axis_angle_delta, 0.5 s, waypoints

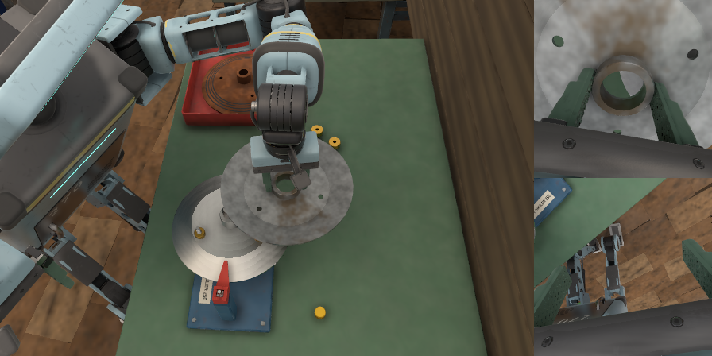R 356 -247 354, 0 0 -100, 0 -100 0, 110. L 496 166 200, 1 0 -100, -84 -54 -1, 55. Base. Camera 712 -210 882, -31 45 -84, 87 49 -6

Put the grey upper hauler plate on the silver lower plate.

right position: -0.2 -0.1 0.1; rotation: 0.30 -0.94 0.14 0.1
left position: -8.4 -8.2 -1.0; rotation: -0.01 0.00 -1.00 14.2; gripper: 4.5
base: 0.0 0.0 0.0
